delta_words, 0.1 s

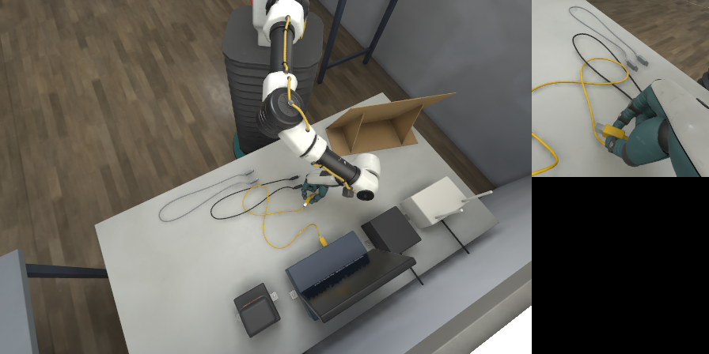R 155 809 260, -21 90 -39, -86 1 50, 2, tips 17 34 125, 16 57 125, 6 45 63, -10 43 56, -22 42 51. Base. Camera 1682, 1 92 39, 100 -1 0

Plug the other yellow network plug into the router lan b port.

R right 44 down 12 away 5 ccw 4 tipright 9 close 2t501508498i501492498m500500500r500500500l501499501
